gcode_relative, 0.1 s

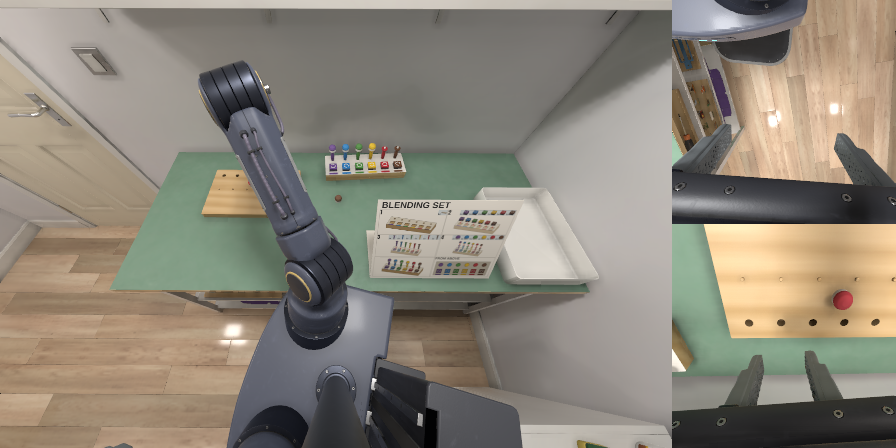R 414 -633 967, 10 -27 -96, 94 34 0, 43. L 279 209 1109, 0 0 -100, 0 100 0, 110. Base. Head -75 60. Camera -11 -66 1589, 13 -48 -87, -97 -26 0

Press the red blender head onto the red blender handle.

T1 G91 G1 X17.2 Y10.6 Z-9.6 A-0.1 B0.2 C0.8 S43.3
